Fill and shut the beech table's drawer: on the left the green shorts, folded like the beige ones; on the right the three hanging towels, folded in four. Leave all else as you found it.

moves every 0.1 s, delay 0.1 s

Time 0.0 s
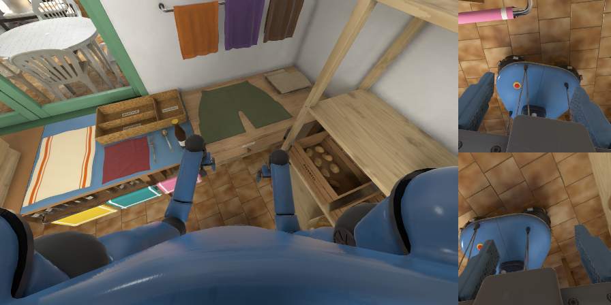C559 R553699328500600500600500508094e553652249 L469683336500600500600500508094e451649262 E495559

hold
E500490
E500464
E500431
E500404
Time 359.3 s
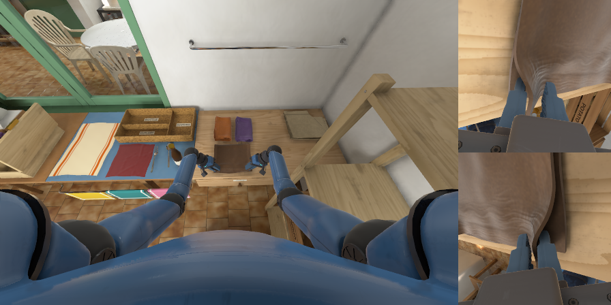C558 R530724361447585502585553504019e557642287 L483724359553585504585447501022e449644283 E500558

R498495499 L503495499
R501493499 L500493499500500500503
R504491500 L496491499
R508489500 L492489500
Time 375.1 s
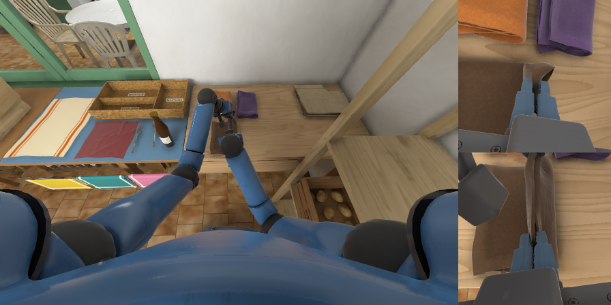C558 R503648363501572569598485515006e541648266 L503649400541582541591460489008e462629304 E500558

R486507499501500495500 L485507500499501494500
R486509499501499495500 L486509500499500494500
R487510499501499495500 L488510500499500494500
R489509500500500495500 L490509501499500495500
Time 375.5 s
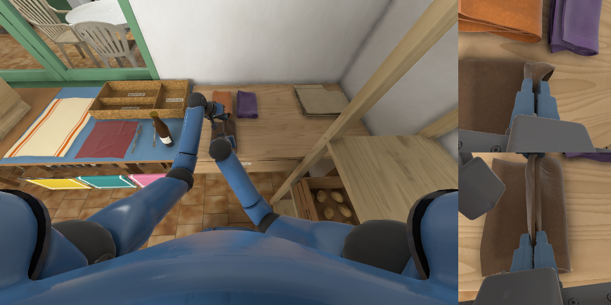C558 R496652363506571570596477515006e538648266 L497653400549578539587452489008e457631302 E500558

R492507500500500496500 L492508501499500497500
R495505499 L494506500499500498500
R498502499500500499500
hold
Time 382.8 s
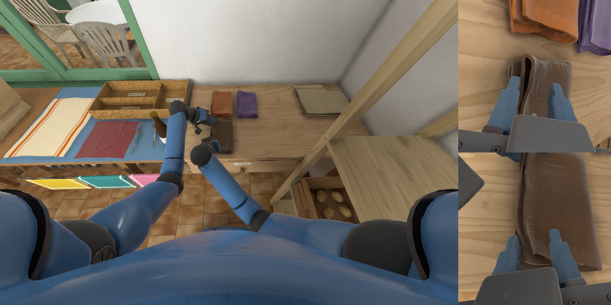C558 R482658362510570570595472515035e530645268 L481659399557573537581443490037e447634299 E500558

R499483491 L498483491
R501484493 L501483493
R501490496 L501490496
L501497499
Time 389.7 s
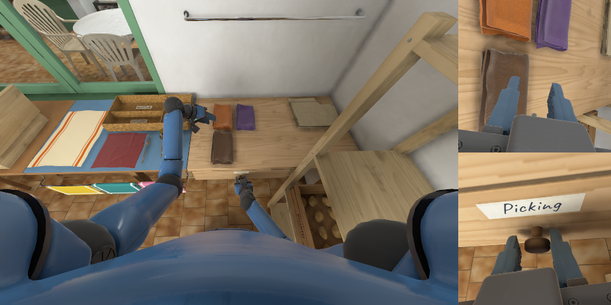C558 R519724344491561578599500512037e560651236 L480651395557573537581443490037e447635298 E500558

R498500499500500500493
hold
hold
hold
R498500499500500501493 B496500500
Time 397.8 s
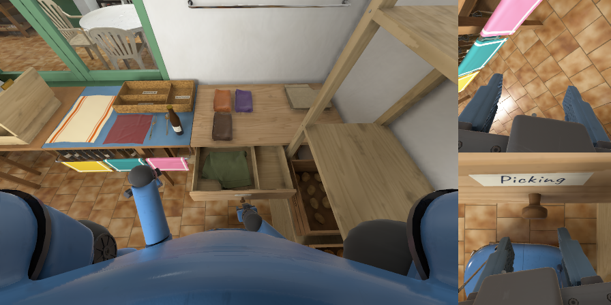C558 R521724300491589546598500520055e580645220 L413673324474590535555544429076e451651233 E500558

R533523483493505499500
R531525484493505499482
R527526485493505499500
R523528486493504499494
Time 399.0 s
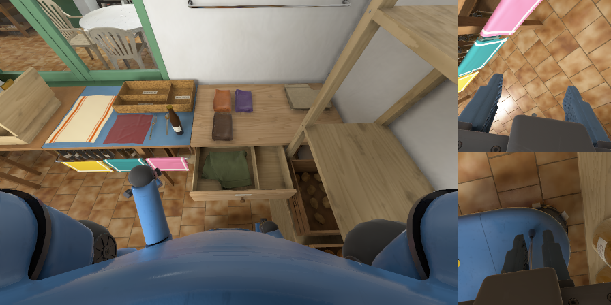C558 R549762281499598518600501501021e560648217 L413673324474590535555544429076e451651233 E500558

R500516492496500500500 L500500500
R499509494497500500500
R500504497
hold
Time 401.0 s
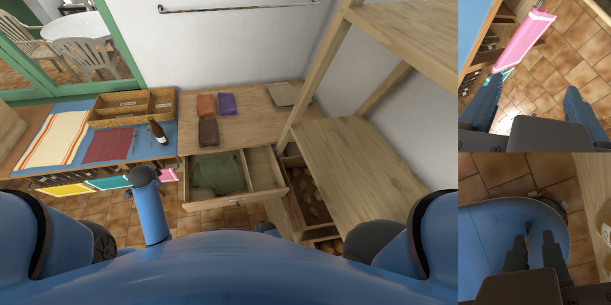C558 R550772277500599510600500499021e559650224 L413673324474590535555544429076e451651233 E500558

B533511426
B533511426
B533510428
B532510431
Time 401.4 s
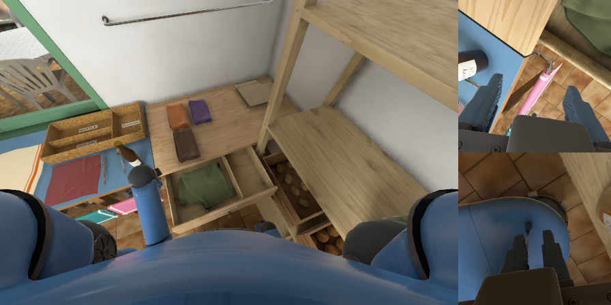C558 R550772277500600510600500499021e558650224 L413673324474590535555544429076e451651236 E500558

B529509437
R500500500 B524508446
B519507456
B514506467
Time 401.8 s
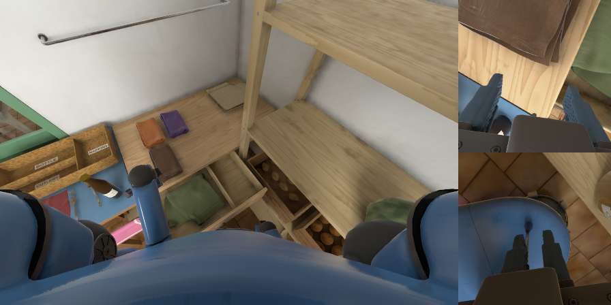C558 R550772277500600510600500499021e559650224 L413673323474590535555544429076e451651234 E500558

B509503479
B504501491
hold
hold
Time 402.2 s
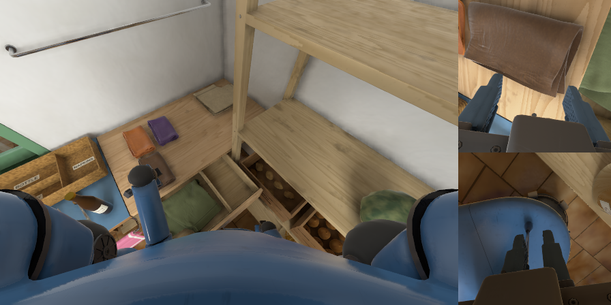C558 R550772277500600510600500499021e559650224 L413673323474590535555544429076e451651232 E500558

hold
hold
hold
L500503501499500499500
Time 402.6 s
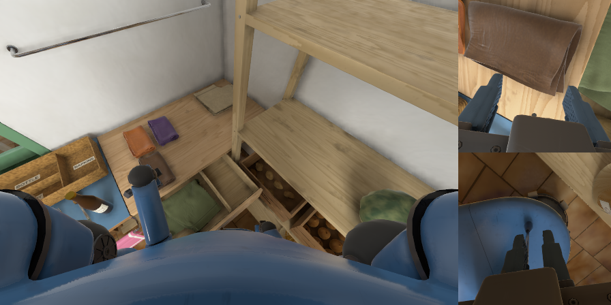C558 R549772277500599510600500499021e559650224 L413673324474590535555544429076e451651233 E500558

L501505501498500498500
L502508502497500498500
L502512502495501497497
L502515503494501496500
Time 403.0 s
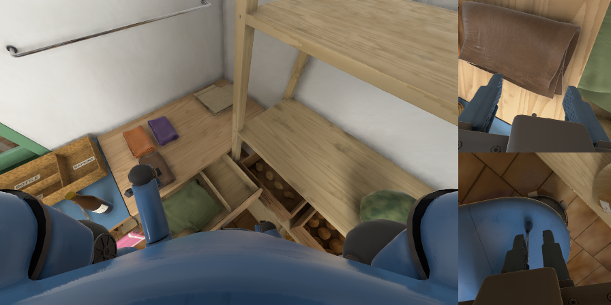C558 R549772277500600510600500499021e559650224 L413675324475591533556541428076e450651234 E500558

L502517503494501495500
L502518503494501495500
L502519502493500496500
L502518502493500495500
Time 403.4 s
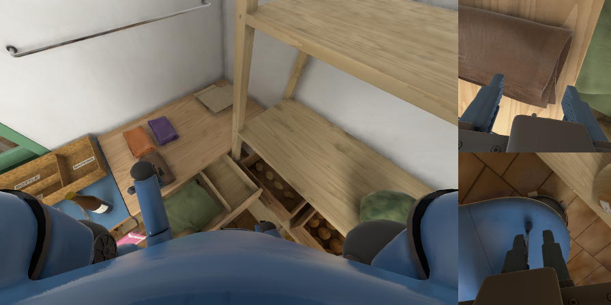C558 R550772277500600510600500499021e559650224 L414683325483595524557530424073e449652239 E500558

L501518502494500495500
L500517502495500496500
L501516501496500497500
L501512500
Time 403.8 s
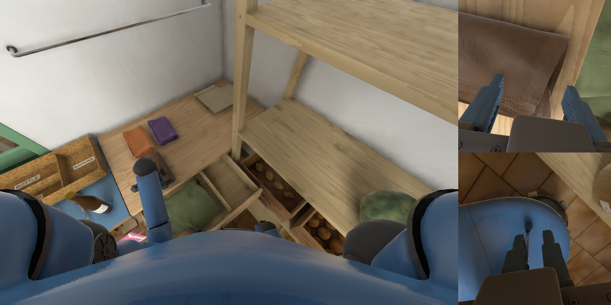C558 R549772277500600510600500499021e559650224 L415691326489598515559518421073e447652244 E500558

L500508500
L500505499
hold
hold
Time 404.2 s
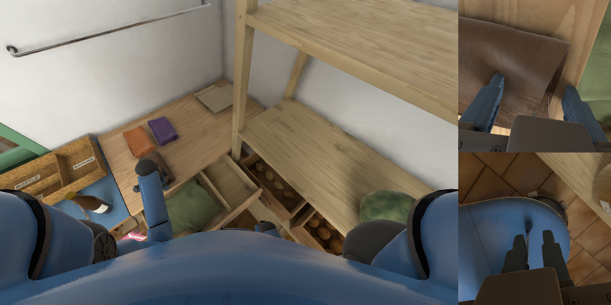C558 R549772277500600510600500499021e559650224 L415695326490599513559517421073e447652245 E500558

L500501500500500500492
hold
hold
hold
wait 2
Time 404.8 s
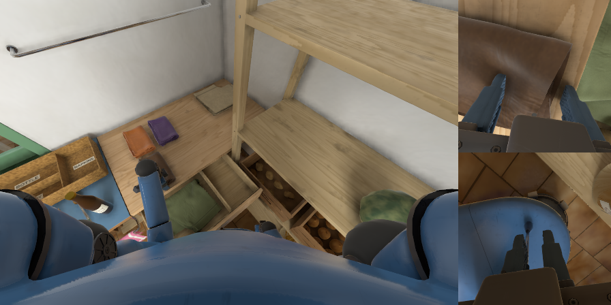C558 R549772277500599510600500499021e559650224 L415695327490598514559517421065e447652244 E500558

L500501499499500500492
L499501500500500500500
L499501502501500500493
L498501503501500501500
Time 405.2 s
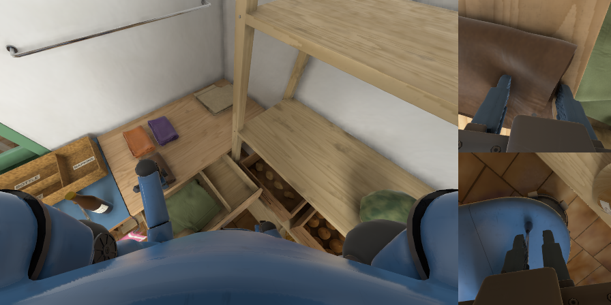C558 R549772277500599510600500499021e559650224 L415695327489598514559518421057e447652244 E500558

L498501503501500501493
L497501503502500501500
L497501503502500502493
L497501504502500502500
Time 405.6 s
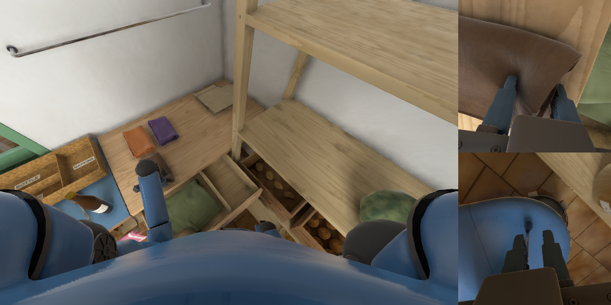C558 R549772277500599510600500499021e559650224 L414695328488598516559520422043e447652244 E500558

L498501503503500502493
L498501503503500502500
L498501503504500503492
L497501503505500504500
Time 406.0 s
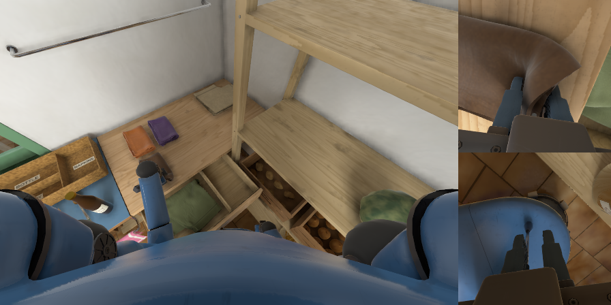C558 R549772277500599510600500499021e559650224 L413695329484597521558526423030e448652243 E500558

L497501503505500504492
L497501503505500503500
L498501503504500503500
L497500504
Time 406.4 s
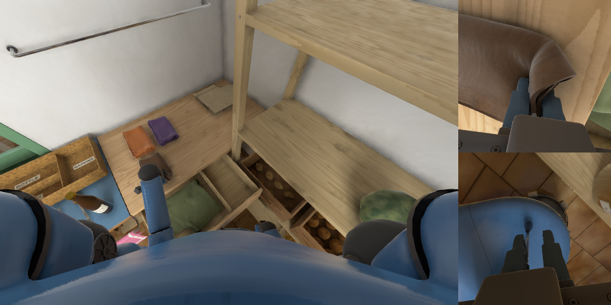C558 R549772277500599510600500499021e559650224 L412695331480594527557534425017e449652239 E500558

L497500504
hold
hold
L500500500500500500492
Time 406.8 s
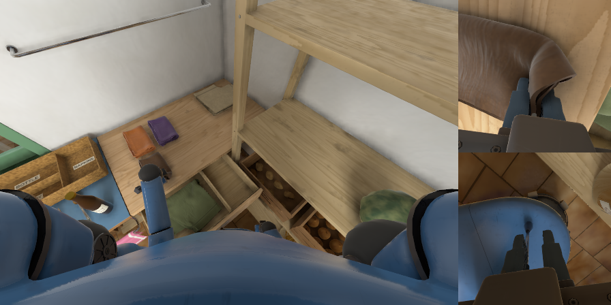C558 R549772277500600510600500499021e559650224 L411694332478593530556537426017e449652239 E500558

L500500500500500500492
L499501501501500500492
L499501501501500500494
L500500500500500500494
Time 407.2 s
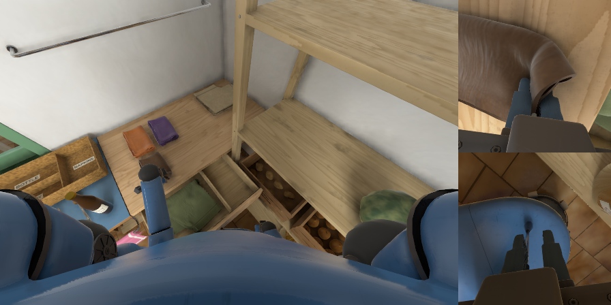C558 R549772277500600510600500499021e559650224 L411694332478593530556537426013e449652239 E500558

L500500500500500501494
hold
hold
L500500500500501500500
hold
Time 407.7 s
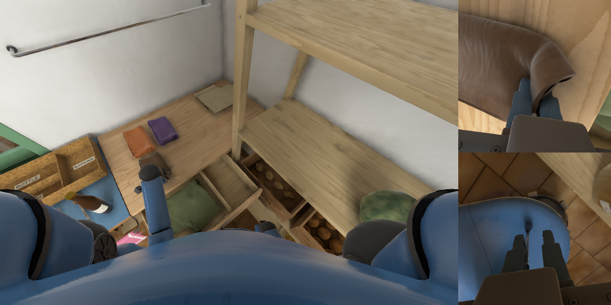C558 R549772277500600510600500499021e559650224 L411694332477593530556537426012e449652239 E500558

hold
L499497501501500501500
L499492501502500502500
L499487501504500503500
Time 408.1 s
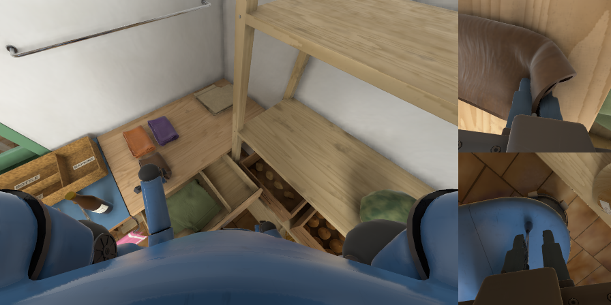C558 R549772277500600510600500499021e559650224 L411693332477593530555538426012e449652239 E500558

L499482501505500503500
L499478501506500504500
L499476502506500505500
L499474502506500505500
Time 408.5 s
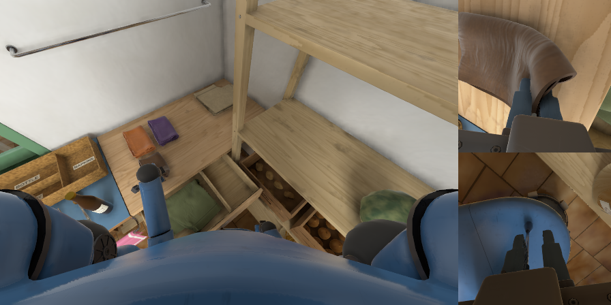C558 R550772277500600510600500499021e559650224 L410685332473589537553546429012e450652237 E500558

L499474502507500505500
L499474502507500505500
L500474502506500505500
L501475502506500505500
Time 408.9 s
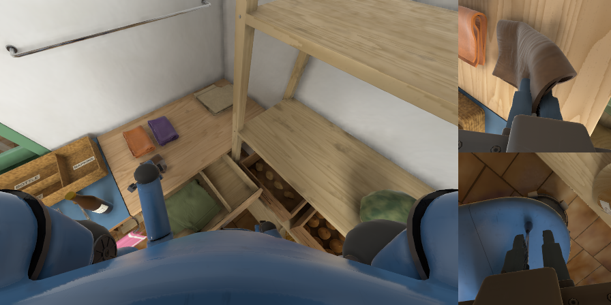C558 R550772277500600510600500499021e559650224 L410674333467583545550555433012e450651235 E500558

L501475502507500505500
L503475502507500505500
L505476502506500505500
L507478502505500504500
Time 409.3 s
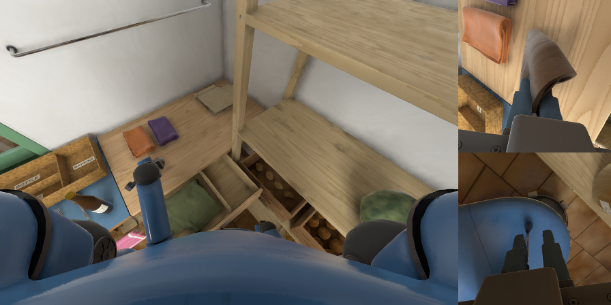C558 R550772277500600510600500499021e559650224 L411663334461576552546565439012e450651233 E500558

L507481501505500503500
L506486501504500503500
L504491501503500502500
L502495501
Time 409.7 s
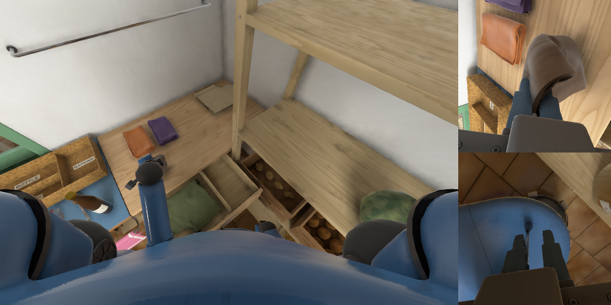C558 R549772277500600510600500499021e559650224 L414656335458572556543570443012e449651232 E500558

L501498500501500501500
L500499500
hold
hold
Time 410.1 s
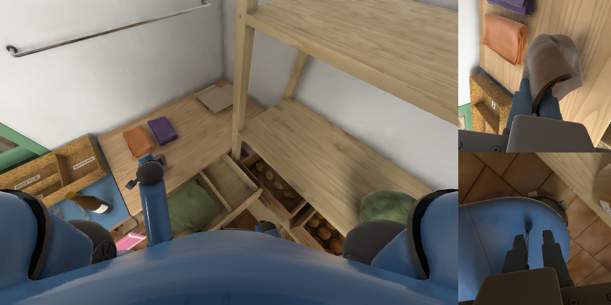C558 R550772277500600510600500499021e559650224 L414655335458571556543570443012e449651232 E500558

L500500500501500501500
hold
hold
hold
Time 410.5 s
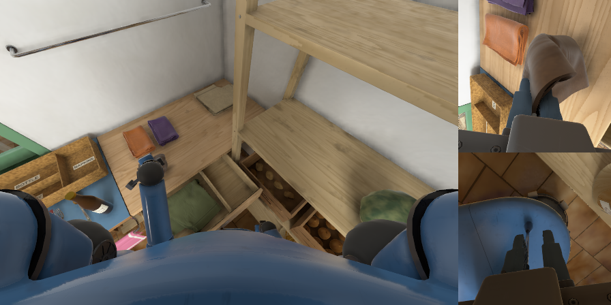C558 R549772277500600510600500499021e559650224 L414655335458571556542571443012e449651232 E500558

hold
hold
hold
hold
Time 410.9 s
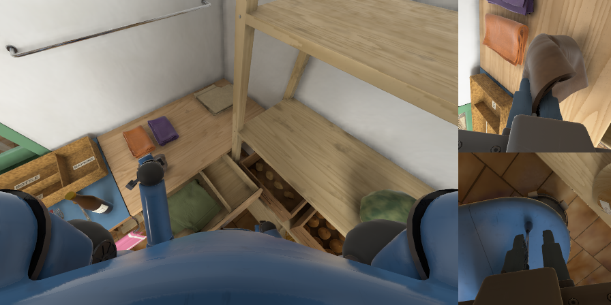C558 R550772277500600510600500499021e559650224 L414655335458571556542571443012e449651232 E500558

hold
hold
hold
hold
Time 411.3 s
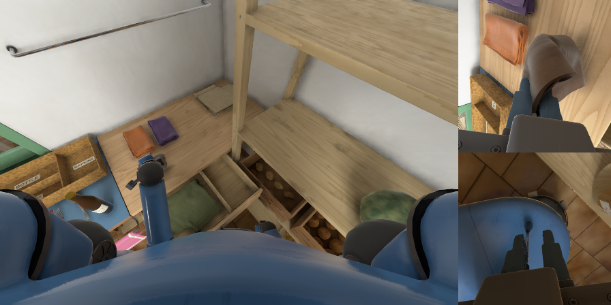C558 R550772277500600510600500499021e559650224 L414655335458571556542571443012e449651232 E500558

hold
hold
hold
hold
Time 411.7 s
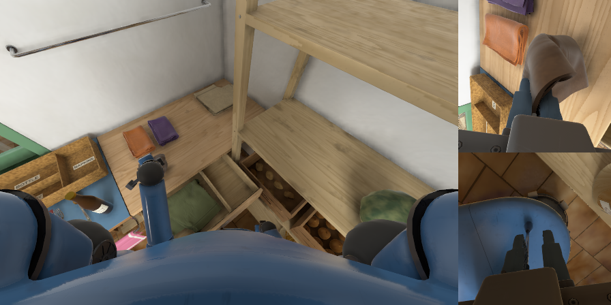C558 R550772277500600510600500499021e559650224 L414655335458571556542571443012e449651232 E500558

hold
hold
hold
hold
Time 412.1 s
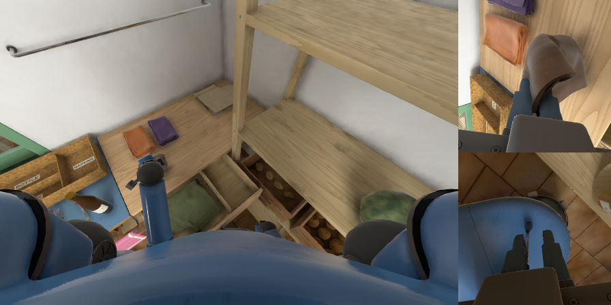C558 R550772277500600510600500499021e559650224 L414655335458571556542571443012e449651232 E500558

hold
hold
hold
hold
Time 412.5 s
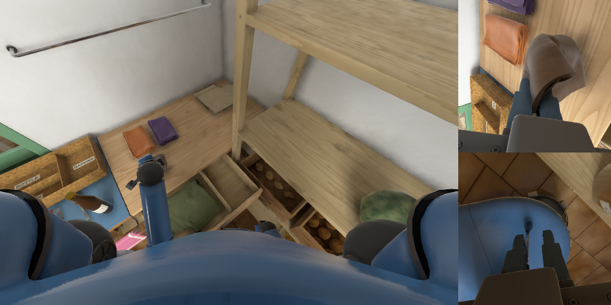C558 R550772277500600510600500499021e559650224 L414655335458571556542571443012e449651232 E500558

hold
hold
hold
hold
hold
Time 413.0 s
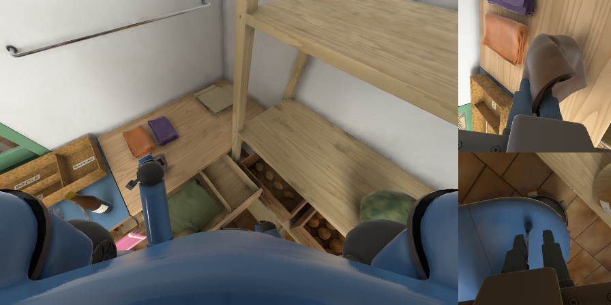C558 R550772277500600510600500499021e559650224 L414655335458571556542571443012e449651232 E500558

hold
L500499500
L504497501
L510495503502500501500
